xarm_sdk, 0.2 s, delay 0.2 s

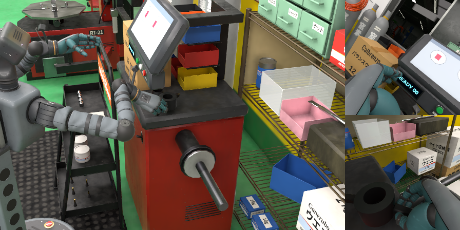R 503 -390 843, 64 -5 -76, -3 -100 5, 12, tips 16 39 122, 23 66 125, 4 66 123, -9 30 78, -21 39 59. L 388 -131 1113, 20 -96 -19, -97 -17 -20, 96, tips 15 12 123, 21 -106 124, 4 -106 125, -13 -107 122, -28 -104 102. Camera -916 -1217 1776, 76 41 -51, 48 -88 1
right.set_servo_cartesian([502.8, -390.2, 843.0, 176.5, -40.0, 0.7])
right.set_gripper_position(106)
right.move_thumb(15.7, 38.9, 121.5)
right.move_index(22.8, 66.0, 125.0)
right.move_middle(3.5, 65.7, 122.8)
right.move_ring(-9.0, 30.2, 78.2)
right.move_little(-20.8, 38.8, 59.4)
left.set_servo_cartesian([388.1, -130.8, 1112.7, -133.4, -74.3, -125.8])
left.set_gripper_position(850)
left.move_thumb(15.0, 12.0, 123.1)
left.move_index(21.1, -105.6, 124.2)
left.move_middle(4.0, -106.2, 125.3)
left.move_ring(-12.6, -106.9, 121.5)
left.move_little(-28.1, -104.4, 102.2)

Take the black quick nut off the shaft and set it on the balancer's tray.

right.set_servo_cartesian([519.8, -386.5, 833.2, 178.9, -38.5, -0.9])
right.set_gripper_position(0)
right.move_thumb(20.9, 64.9, 107.5)
right.move_index(21.7, 51.5, 119.8)
right.move_middle(4.1, 52.3, 117.1)
right.move_ring(-9.2, 31.4, 81.3)
right.move_little(-20.7, 38.8, 59.4)
left.set_servo_cartesian([387.7, -130.9, 1113.3, -132.9, -74.3, -126.3])
